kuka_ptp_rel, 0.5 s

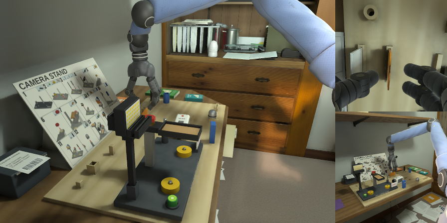R joints 4 127 -25 97 -68 37 -38, 471 -835 102, -4 5 -100, -66 75 6, 36, tips 0 -30 176, 15 29 178, -15 29 178. Torso joints 413. Base. Camera 913 -4 461, -51 -77 -39, -83 56 0

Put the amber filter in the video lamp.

PTP_REL {A1 -0.49, A2 -0.73, A3 -0.08, A4 0.07, A5 0.53, A6 -0.98, A7 0.19}
GRIP(26.8)
SET_thumb({thumb_x 0.0, thumb_y 7.0, thumb_z 0.1})
SET_index({index_x 0.0, index_y -5.6, index_z -0.9})
SET_middle({middle_x 0.0, middle_y -5.6, middle_z -0.9})
